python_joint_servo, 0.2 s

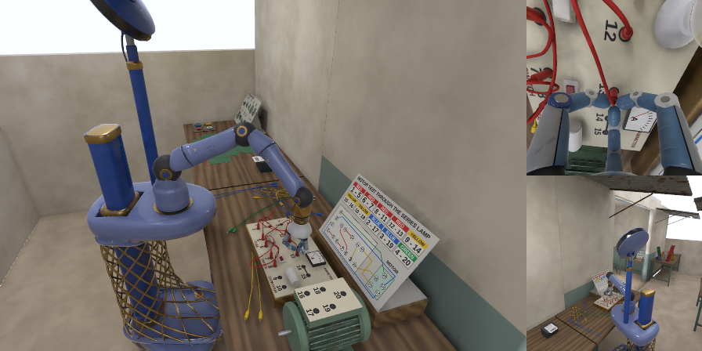R joints -11 61 -41 82 45 54 -41, 585 -132 77, -1 0 -100, 100 -3 -1, 8, tips 0 -14 131, 10 6 131, -9 5 130. Torso joints 583. Base. Camera 472 -1036 909, -3 88 -48, 100 3 1
arm.servo_j([-0.192, 1.072, -0.715, 1.439, 0.792, 0.942, -0.717])
arm.gripper.move(0.008)
arm.move_thumb(0.000, -0.014, 0.131)
arm.move_index(0.010, 0.006, 0.131)
arm.move_middle(-0.009, 0.005, 0.130)
torso.move(0.583)
base.move(0.000, 0.000, 0.000)

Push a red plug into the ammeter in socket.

arm.servo_j([-0.194, 1.067, -0.717, 1.440, 0.789, 0.945, -0.715])
arm.gripper.move(0.031)
arm.move_thumb(0.000, -0.023, 0.133)
arm.move_index(0.020, 0.011, 0.133)
arm.move_middle(-0.020, 0.011, 0.133)
